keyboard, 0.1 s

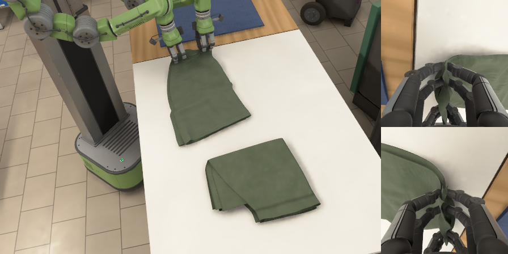R -180 1012 1274, 13 99 -7, -36 11 92, 3, tips 19 -11 144, 18 8 143, -18 8 143, -18 -10 144. L -65 1012 1321, -4 99 -13, 37 -11 -92, 0, tips 18 9 144, 18 -7 143, -18 -6 144, -18 9 144. Base. Camera 1064, -10 75 65, 99 13 0

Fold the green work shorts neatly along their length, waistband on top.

R> d2 r12 s7 k1 x3 L> d3 r12 s8 k1
